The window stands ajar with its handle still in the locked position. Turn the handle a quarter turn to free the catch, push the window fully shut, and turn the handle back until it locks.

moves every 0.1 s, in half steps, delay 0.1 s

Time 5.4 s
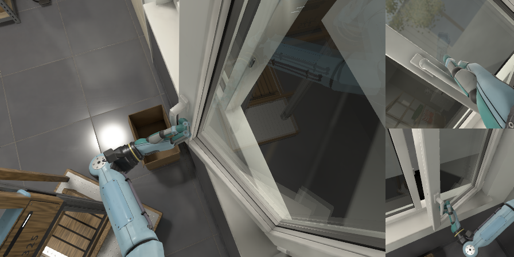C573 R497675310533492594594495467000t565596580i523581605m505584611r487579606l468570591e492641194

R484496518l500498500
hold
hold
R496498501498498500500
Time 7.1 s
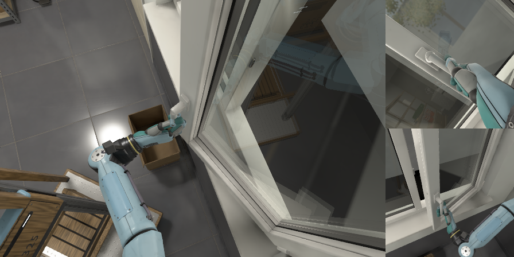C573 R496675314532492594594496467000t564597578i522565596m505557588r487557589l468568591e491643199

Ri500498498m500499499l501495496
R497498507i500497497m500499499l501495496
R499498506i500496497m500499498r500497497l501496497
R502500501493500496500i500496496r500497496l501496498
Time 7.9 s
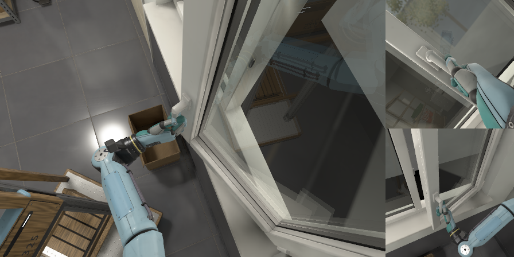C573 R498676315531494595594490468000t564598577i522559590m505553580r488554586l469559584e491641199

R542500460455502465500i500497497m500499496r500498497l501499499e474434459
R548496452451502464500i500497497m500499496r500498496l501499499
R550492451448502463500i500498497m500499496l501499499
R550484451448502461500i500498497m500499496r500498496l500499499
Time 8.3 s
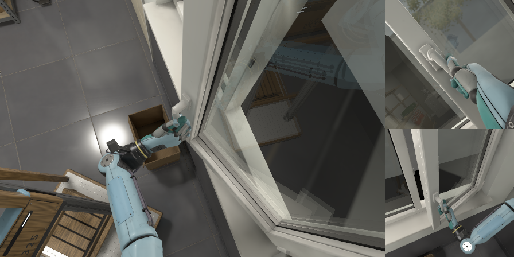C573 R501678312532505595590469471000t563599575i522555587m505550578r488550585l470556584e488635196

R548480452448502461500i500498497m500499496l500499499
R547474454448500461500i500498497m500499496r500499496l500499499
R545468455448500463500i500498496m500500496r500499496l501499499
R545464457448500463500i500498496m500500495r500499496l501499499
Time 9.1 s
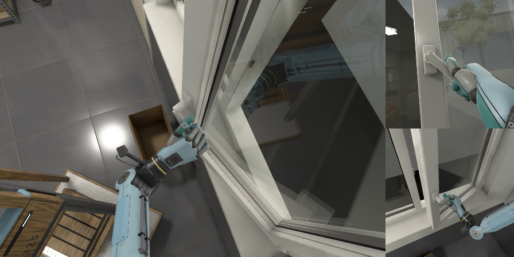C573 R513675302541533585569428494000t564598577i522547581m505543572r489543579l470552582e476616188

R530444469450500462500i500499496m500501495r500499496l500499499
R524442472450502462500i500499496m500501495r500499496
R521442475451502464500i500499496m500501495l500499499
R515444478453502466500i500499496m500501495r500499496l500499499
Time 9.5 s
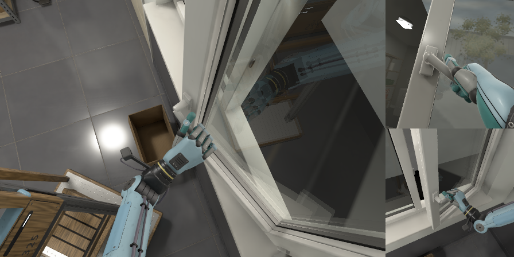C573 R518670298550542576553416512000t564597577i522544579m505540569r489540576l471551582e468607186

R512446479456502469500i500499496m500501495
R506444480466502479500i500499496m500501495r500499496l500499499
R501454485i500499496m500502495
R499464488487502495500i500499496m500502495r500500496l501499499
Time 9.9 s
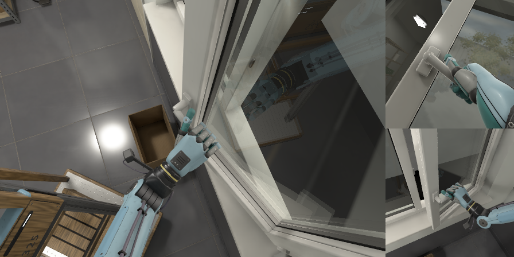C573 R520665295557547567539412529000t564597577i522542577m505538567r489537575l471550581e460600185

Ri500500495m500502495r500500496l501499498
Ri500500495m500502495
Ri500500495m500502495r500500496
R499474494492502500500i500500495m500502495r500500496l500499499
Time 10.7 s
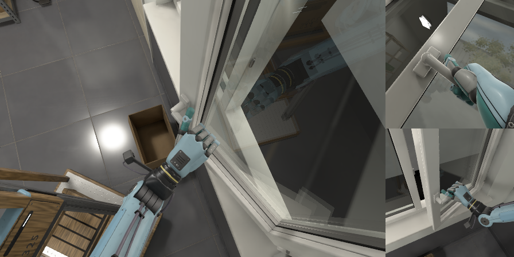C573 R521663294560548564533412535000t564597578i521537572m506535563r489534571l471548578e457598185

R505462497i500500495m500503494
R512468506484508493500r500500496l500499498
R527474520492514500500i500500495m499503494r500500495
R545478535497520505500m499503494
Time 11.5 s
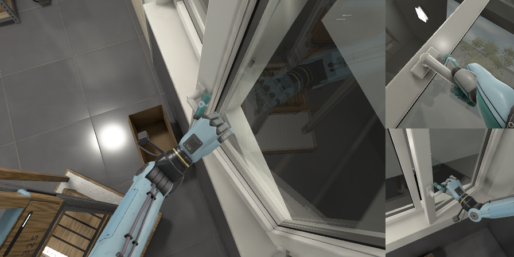C573 R534661304570548553536412531000t564597578i521534567m505534559r489532566l471546574e462603195

R588490552500532508500i500500496r500500496l500499498e538552565
R577494542499528506500e530546557
R562494529497522505500i501501497r500500497e517534547
R546494520497516503500r500500497l500499498e511526539
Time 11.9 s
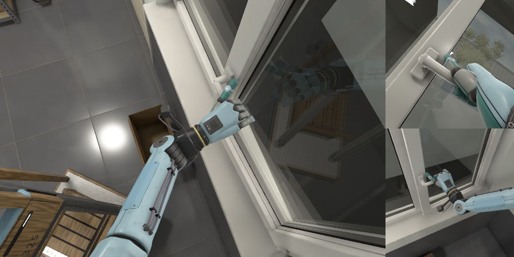C573 R547661311575548545542412524000t565596579i521533564m505535558r489532563l471546573e467610202

R534494513497512503500m500502497r500500497e505518530
R527492508497510503500i500501498r500500497
R520492506497508503500r500501497
R517492504496508501500r500501497l500499498
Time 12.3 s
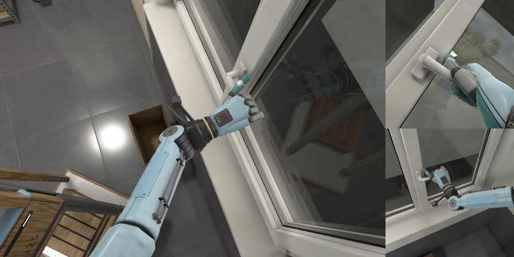C573 R553662314577549540544413521000t565596578i522534563m505535557r489532560l471545572e469614207

Rr500501497
Rr500501497
Ri500502499r500501497
Rr500501497
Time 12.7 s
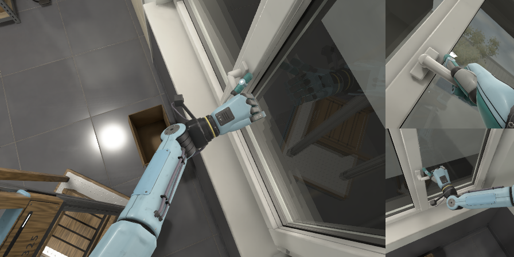C573 R554661314578548539543412520000t565596578i522534562m505535556r489533557l471544571e469616209

Rr500501497l500499498
Rr500501497
R506494499497506505500r500501497
R504500501504506507500r500501497
R503508503513504511500
R499516506524504515500r500501497l500499498
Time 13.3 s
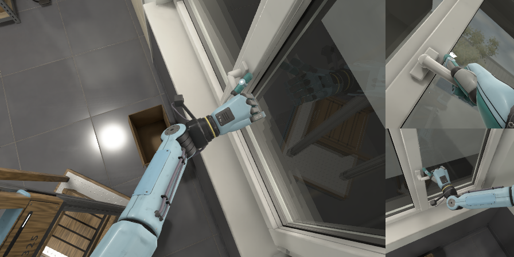C573 R554661314578547540543412519000t565596578i522534562m505535556r489534554l471543570e470616209

R498526509533504519500i500502499m500502499r500501497
R497536513540502522500m500502499
R493544516544502523500r500501497l500500498
R490552519546502522500m500502500
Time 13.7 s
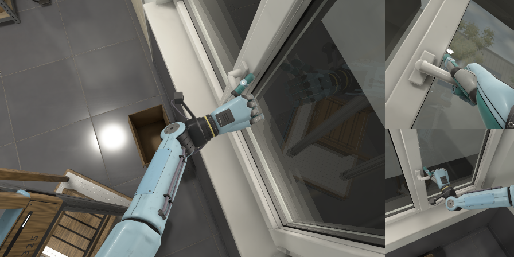C573 R553662316574546549551414503000t565595579i521535561m505538554r488536554l471543568e473619208

R488556521550502521500i501502500m500502500r500501496
R485554526552502519500m500502500l500500498
R484552530554504518500m500502500r500501496
R483550533554504518500
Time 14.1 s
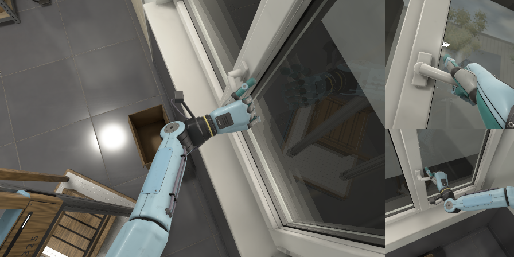C573 R553666318569543558560421487000t565595579i522535560m505539554r488538553l471543566e476624209

R482548537554504518500m500502500r500501496l500500498
R481544541554506518500
R479540544554506518500m500502500r499501497
R478538548554506520500i500502500l500500499
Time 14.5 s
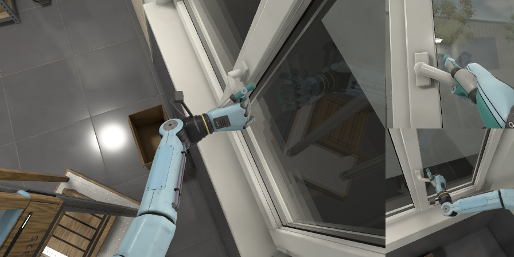C573 R551670321565533568567433469000t565596579i522535560m505539553r488540552l471543564e481631211

R477534551554506520500r500501497l500500499
R475530553554506520500m500502500
R476526555554506520500r500501497l500500499
R474522557554506520500l500500499e511580557
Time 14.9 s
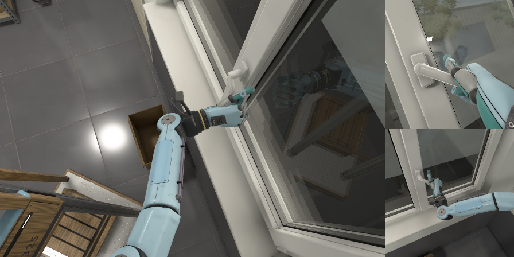C573 R550673325563521575573450453000t565596579i522535560m505540553r488541552l471543562e484639214

R475518559552506521500r500501497e507578558
R473514562552506523500i501502500m500502500l500500499e501572557
R473508562552506523500r500501497l500500499e494566563
R474504564551506523500e488560564
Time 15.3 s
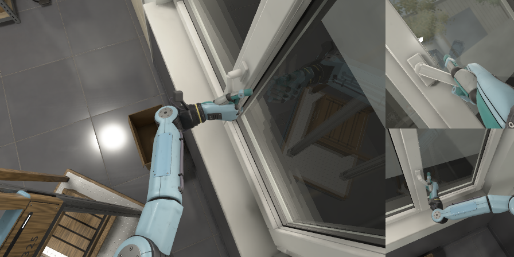C573 R548674330561506579577471443000t564596579i522536560m505540552r488542551l471543561e487648218

R474498564551506523500m501502501l500500499e484556565
R475494561548506522500l500500499e480550566
R475490561544504523500i500502500
R476488557539504520500l500500499
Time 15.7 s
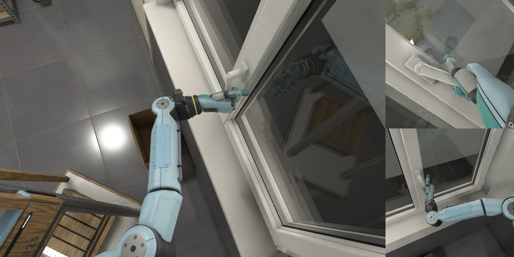C573 R546674336561491579578494438000t564596579i522536560m505540552r488542551l471543560e487655223

R479486552533504519500l500500499
R480486548526504516500
R483486543520504514500l500500499
R484486539513504511500l500500499
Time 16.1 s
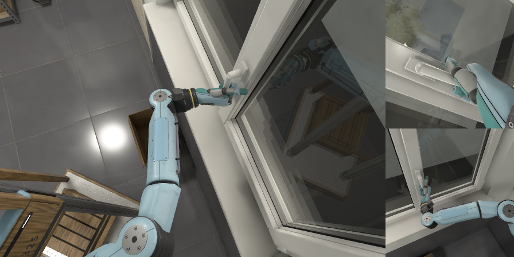C573 R544673339562481576579511439000t564597579i522536560m505540552r488542551l471543559e486660227

hold
R487488532l500500499
Rl500500499
hold
Rl500500499
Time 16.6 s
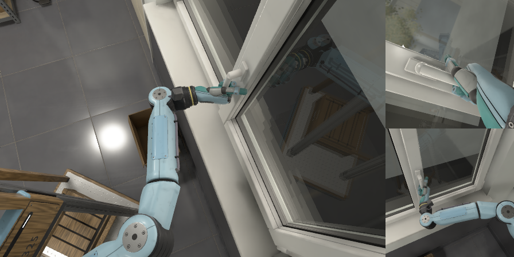C573 R544672340562478575578515440000t564597579i522536559m505540552r488542551l471543557e485661228

R486494530500504508500i501501497m500501498r500501498
R485498524491504504500i500503511m500499513r501498510l500501508
R486502518482504500500i500516533m500508538r501505535l499510525
R486504511472504496500i501540543m500536556r499532552l498520530
R490508502468506493500i501538533m499549547r498538543l497525524
R494510493470506493500i501529514m500552529r498539522l497519511
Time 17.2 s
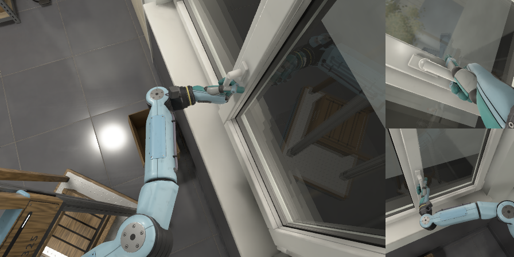C573 R541673341561482577579510439000t563598578i522550590m505539582r489546585l471550580e485659228

R499512486472504492500t503497503i501514504m500546510r499529509l499509504
R502510481t503496504i501507501m500539505r499524504
R502508475488498494500m499536504r499517501
R499506461t501498502i500501500m499528502r500498499
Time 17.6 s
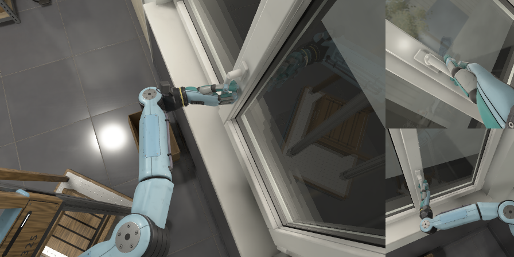C573 R537674339564492576576498436000t565595580i523580605m505586609r487590608l468569592e484655227

R492506446t500500499m499521501r500488498
R475504428t499501499m499512502l500499498
R452506417m499504502r500492499l500499499
R426508410m500486502e520468434
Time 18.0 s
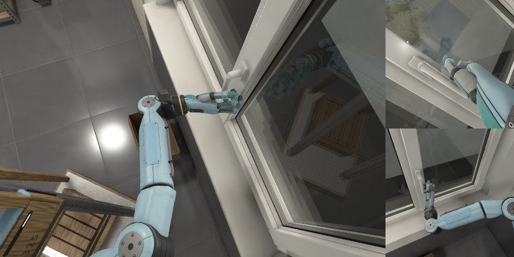C573 R536675331564492577577496436000t565595580i523580605m504608611r486581606l468569591e487651219

R411510410m500480501
R403508416m501481499
R402508424500500500500
R414508440
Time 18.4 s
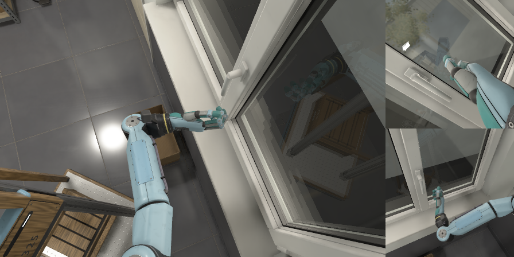C573 R524677319563493578577496437000t564595580i523580605m504589612r487578606l468568591e489647212

R434506456
R457504473m500499500
hold
hold
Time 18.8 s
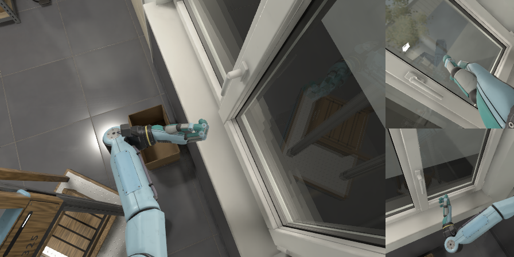C573 R513678311563493577577496437000t564595580i523580605m505585611r487578606l468568591e489644210

hold
hold
hold
hold
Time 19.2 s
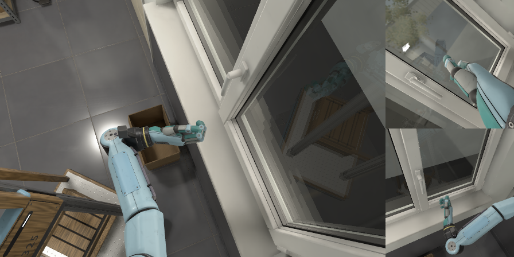C573 R512678310563493577577496437000t564595580i523580605m505584611r487578606l468568591e489644209

hold
hold
hold
hold
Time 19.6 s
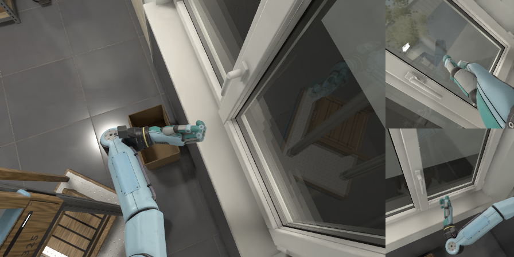C573 R512678310563493577577496437000t564595580i523580605m505584611r487578606l468568591e489644210

hold
hold
hold
hold
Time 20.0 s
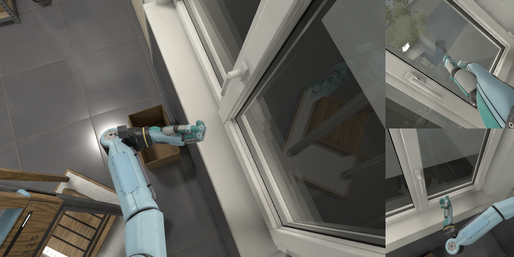C573 R512678310563493577577496437000t564595580i523580605m505584611r487578606l468568591e489644210

done
